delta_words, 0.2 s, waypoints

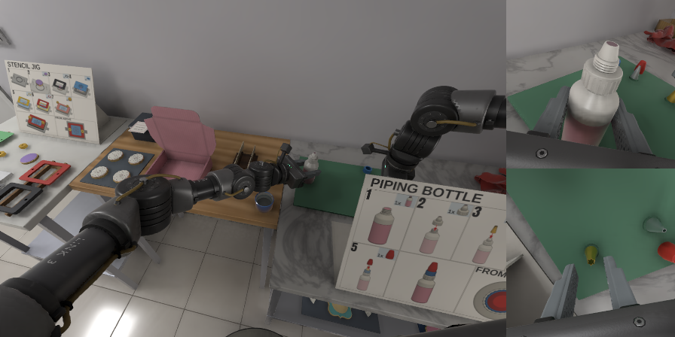R 383 521 396, 0 100 0, 44 0 90, 31. L 201 523 505, 87 26 42, 44 0 -90, 46. Camera 592, 0 72 69, 100 0 0

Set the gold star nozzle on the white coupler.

R down 13 tipaway 0 L right 0 tipaway 0 close 3
